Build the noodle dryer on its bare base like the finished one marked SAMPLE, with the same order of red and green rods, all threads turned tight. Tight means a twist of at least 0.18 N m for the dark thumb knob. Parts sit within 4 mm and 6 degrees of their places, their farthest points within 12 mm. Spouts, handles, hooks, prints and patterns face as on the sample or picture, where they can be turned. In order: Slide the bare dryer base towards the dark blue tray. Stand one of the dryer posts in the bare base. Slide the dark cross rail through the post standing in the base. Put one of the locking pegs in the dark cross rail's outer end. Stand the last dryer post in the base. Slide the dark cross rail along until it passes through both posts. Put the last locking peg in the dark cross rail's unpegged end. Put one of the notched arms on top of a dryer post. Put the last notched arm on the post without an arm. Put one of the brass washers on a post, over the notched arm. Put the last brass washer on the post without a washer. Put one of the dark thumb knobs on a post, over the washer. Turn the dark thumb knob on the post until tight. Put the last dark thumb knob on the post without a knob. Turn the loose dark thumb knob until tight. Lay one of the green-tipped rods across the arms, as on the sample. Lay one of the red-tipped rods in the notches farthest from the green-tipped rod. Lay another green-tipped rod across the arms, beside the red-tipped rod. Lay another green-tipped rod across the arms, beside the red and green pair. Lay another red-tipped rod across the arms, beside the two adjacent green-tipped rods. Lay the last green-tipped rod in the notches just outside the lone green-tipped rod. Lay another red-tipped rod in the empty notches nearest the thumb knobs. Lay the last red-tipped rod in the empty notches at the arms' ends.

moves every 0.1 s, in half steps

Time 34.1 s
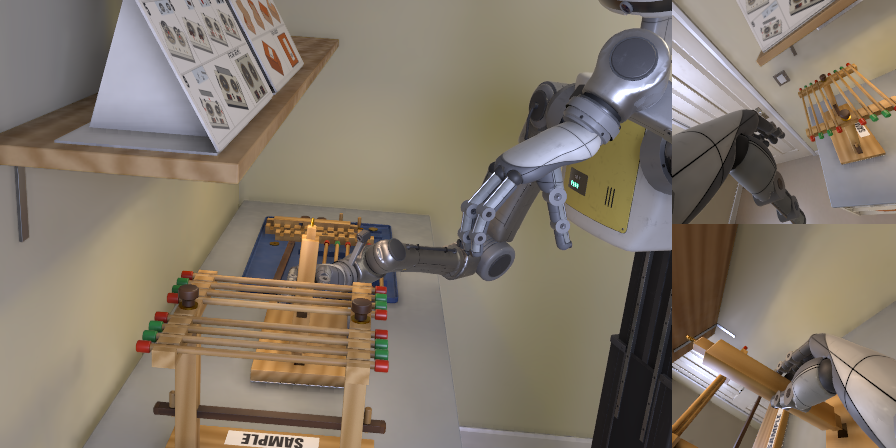C518 R495649590497500400400500503025t516534637i530575639m509577640r489580632e599656683 L557575471500600500597500526103t509510633i525388635m506387635r489387631e656566450

R503502510498506493500
R504502508498506493500
R504502505498504493500
R502504504
R500506503
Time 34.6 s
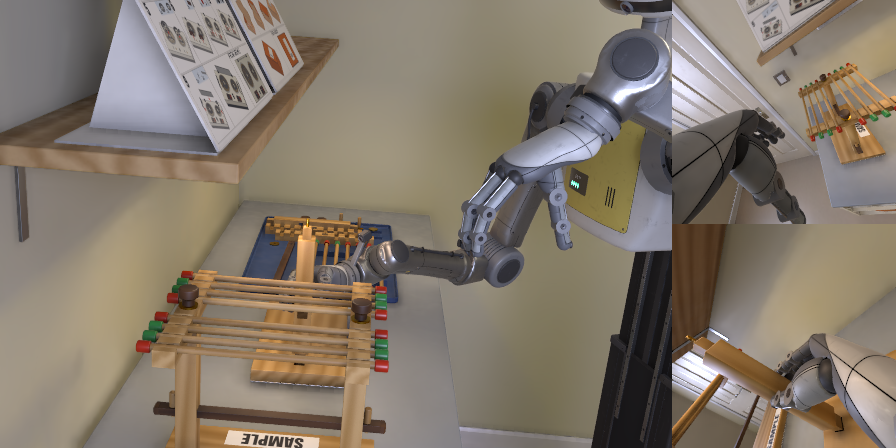C518 R495650591493498400400506507025t516534637i530575639m509577640r489580632e603658679 L557575471500600500597500526103t509510633i525388635m506387635r489387631e656566450

R500506503
R500506503
hold
hold
R503500502
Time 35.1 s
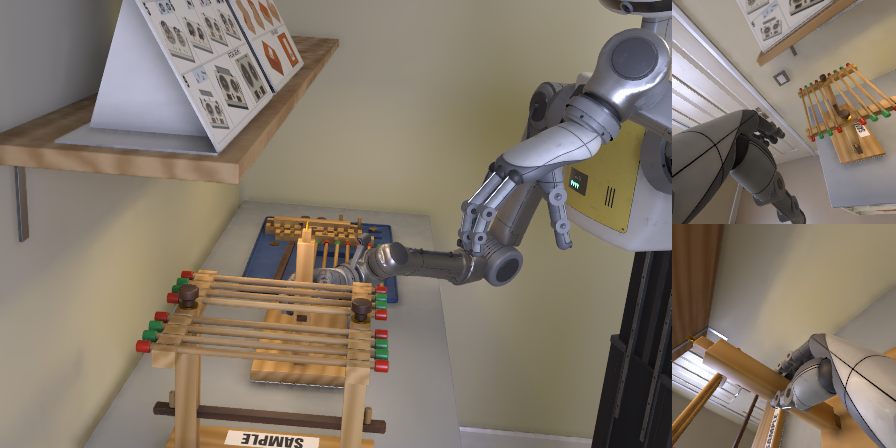C518 R495651591493498400400506507025t516535637i530575639m509577640r489580632e603657680 L557575471500600500597500526103t509510633i525388635m506387635r489387631e656566450

hold
Rt503518495i494477494m498485494r500498499
R500502503t505535487i492468490m497480492r500496499
R500506503t507551475i490461486m497476490r500494499
R503508502502502501500t509559469i490462485r500495499
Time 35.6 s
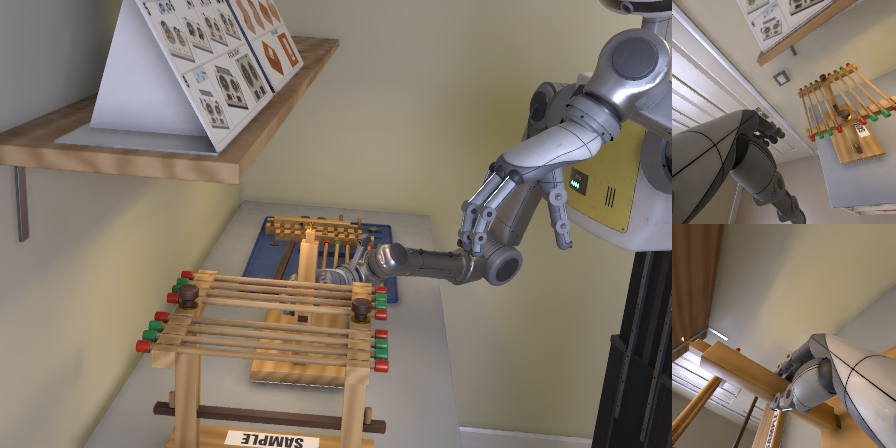C518 R495652591493498400400505507025t515532637i530571639m508574639r489576631e602657680 L557575471500600500597500526103t509510633i525388635m506387635r489387631e655566450

R503512502503502500500t509558470i490463485r500495499
R502514504t509558470
R500518503t509558470
R500520503t509558470
R502520504t509558470
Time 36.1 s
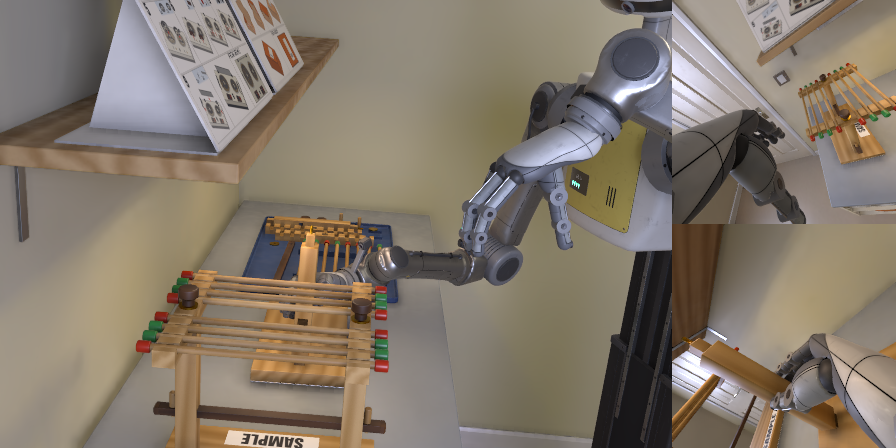C518 R495653591492498400400505508025t515532637i530572639m508574639r489576631e602657680 L557575471500600500597500526103t509510633i525388635m506387635r489387631e655566450

R502520504t509558470
R503520502t509558470
R502520501t509558470
R502522501t509558470
R502522504t509558470
